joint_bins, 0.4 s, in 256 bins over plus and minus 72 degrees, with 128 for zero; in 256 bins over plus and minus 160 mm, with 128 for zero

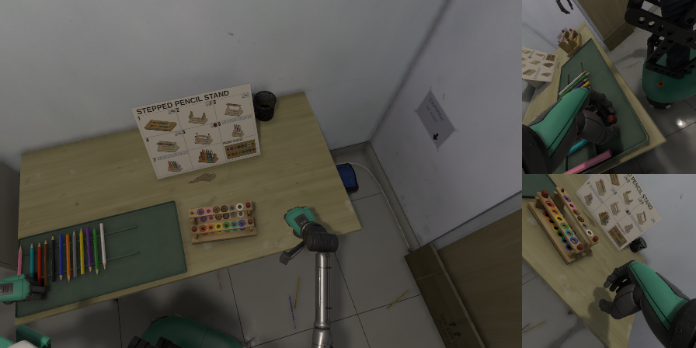R joints 48 36 -35 77 65 -66 -37, 607 -219 899, 10 -7 -99, 62 78 1, 24, tips 15 27 124, 21 66 125, 4 66 126, -13 67 122, -28 69 110. L joints 99 131 -135 99 125 -53 -110, 114 498 769, -1 0 -100, -60 80 1, 21, tips 15 -29 124, 24 -65 125, 7 -65 126, -10 -40 66, -22 -39 59. Torso joints 294. Base. Camera 271 -228 1937, 41 16 -90, 37 -93 1

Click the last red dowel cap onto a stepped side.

128 128 128 128 128 128 128 64 128 128 128 128 128 128 128 128 128 128 128 128 128 128 128 128 128 128 128 128 128 128 16 129 124 128 128 133 128 128 134 128 128 128 128 128 128 128 128 128 128 128
